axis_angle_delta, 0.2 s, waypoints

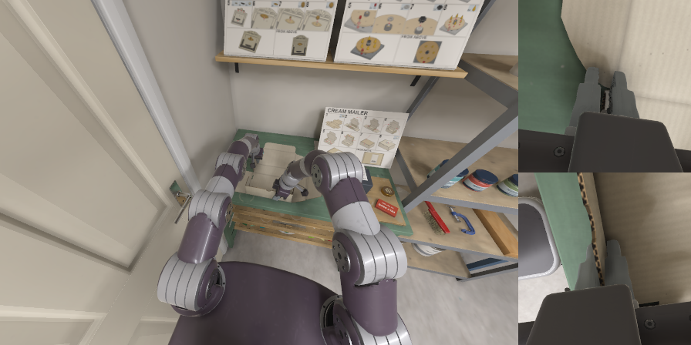R 492 45 29, 4 29 -96, 100 0 4, 7. L 719 200 24, 38 0 -92, 0 -100 1, 13. Base. Camera 21 19 733, 64 15 -75, 23 -97 0

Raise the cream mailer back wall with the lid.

right position: 0.0 0.0 0.0; rotation: -0.48 0.88 -0.05 0.2; gripper: 0.0
left position: 0.0 -0.1 0.1; rotation: 0.14 -0.99 0.02 0.2; gripper: 1.1
base: 0.0 0.0 0.0
